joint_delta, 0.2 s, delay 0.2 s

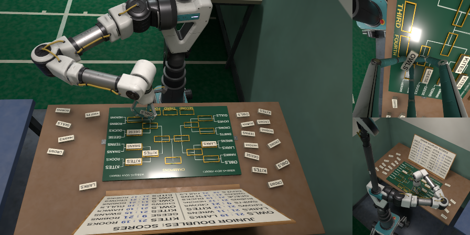R joints 79 70 -72 131 -94 96 -92, 366 -235 856, -1 0 -100, 88 -47 0, 26, tips 0 -22 200, 15 10 199, -14 10 199. Torso joints 270. Base. Camera 887 -286 1743, -47 18 -87, 23 97 8

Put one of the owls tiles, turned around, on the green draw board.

R495445490533491508411485t500511498i496493498m502493499 B500500500
